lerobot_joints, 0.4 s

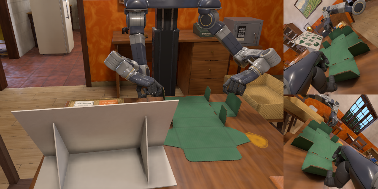R joints 0 31 27 88 43 -114 -77, 480 -181 831, 9 24 -97, 30 92 26, 24, tips 16 22 104, 16 78 107, 6 43 74, -10 40 66, -22 39 60. L joints 54 50 -60 77 91 -85 -69, 500 197 831, 6 -25 -97, -19 95 -25, 23, tips 16 -23 104, 16 -78 107, 6 -44 74, -10 -40 66, -21 -39 60. Torso joints 500. Base. Camera 1436 -324 1304, -90 10 -43, 11 99 0
{"right_j1.pos": 0.4, "right_j2.pos": 31.0, "right_j3.pos": 27.0, "right_j4.pos": 88.0, "right_j5.pos": 42.7, "right_j6.pos": -114.1, "right_j7.pos": -76.7, "right_grip.pos": 25, "right_thumb_x.pos": 15.5, "right_thumb_y.pos": 22.1, "right_thumb_z.pos": 104.2, "right_index_x.pos": 16.2, "right_index_y.pos": 78.1, "right_index_z.pos": 107.3, "right_middle_x.pos": 6.2, "right_middle_y.pos": 43.4, "right_middle_z.pos": 74.4, "right_ring_x.pos": -10.0, "right_ring_y.pos": 39.9, "right_ring_z.pos": 66.2, "right_little_x.pos": -21.5, "right_little_y.pos": 39.4, "right_little_z.pos": 59.5, "left_j1.pos": 53.9, "left_j2.pos": 49.7, "left_j3.pos": -59.6, "left_j4.pos": 76.5, "left_j5.pos": 91.2, "left_j6.pos": -84.9, "left_j7.pos": -69.4, "left_grip.pos": 24, "left_thumb_x.pos": 15.5, "left_thumb_y.pos": -22.6, "left_thumb_z.pos": 104.0, "left_index_x.pos": 16.0, "left_index_y.pos": -77.7, "left_index_z.pos": 107.3, "left_middle_x.pos": 6.2, "left_middle_y.pos": -43.7, "left_middle_z.pos": 74.1, "left_ring_x.pos": -9.9, "left_ring_y.pos": -39.9, "left_ring_z.pos": 66.0, "left_little_x.pos": -21.3, "left_little_y.pos": -38.9, "left_little_z.pos": 59.7, "t1.pos": 500.5, "forward.pos": 0.0, "left.pos": 0.0, "turn_left.pos": 0.0}

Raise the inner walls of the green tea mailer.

{"right_j1.pos": -3.0, "right_j2.pos": 26.6, "right_j3.pos": 31.2, "right_j4.pos": 86.8, "right_j5.pos": 52.3, "right_j6.pos": -109.0, "right_j7.pos": -77.8, "right_grip.pos": 30, "right_thumb_x.pos": 17.5, "right_thumb_y.pos": 15.6, "right_thumb_z.pos": 106.3, "right_index_x.pos": 16.0, "right_index_y.pos": 77.4, "right_index_z.pos": 107.4, "right_middle_x.pos": 6.2, "right_middle_y.pos": 43.5, "right_middle_z.pos": 74.0, "right_ring_x.pos": -10.1, "right_ring_y.pos": 40.0, "right_ring_z.pos": 65.6, "right_little_x.pos": -20.7, "right_little_y.pos": 39.4, "right_little_z.pos": 59.1, "left_j1.pos": 54.5, "left_j2.pos": 43.5, "left_j3.pos": -58.7, "left_j4.pos": 76.0, "left_j5.pos": 96.3, "left_j6.pos": -82.0, "left_j7.pos": -74.5, "left_grip.pos": 30, "left_thumb_x.pos": 17.8, "left_thumb_y.pos": -15.9, "left_thumb_z.pos": 106.4, "left_index_x.pos": 16.0, "left_index_y.pos": -77.1, "left_index_z.pos": 107.6, "left_middle_x.pos": 6.2, "left_middle_y.pos": -43.2, "left_middle_z.pos": 73.4, "left_ring_x.pos": -10.0, "left_ring_y.pos": -40.0, "left_ring_z.pos": 65.6, "left_little_x.pos": -21.0, "left_little_y.pos": -38.9, "left_little_z.pos": 59.8, "t1.pos": 499.2, "forward.pos": 0.1, "left.pos": 0.1, "turn_left.pos": 0.0}
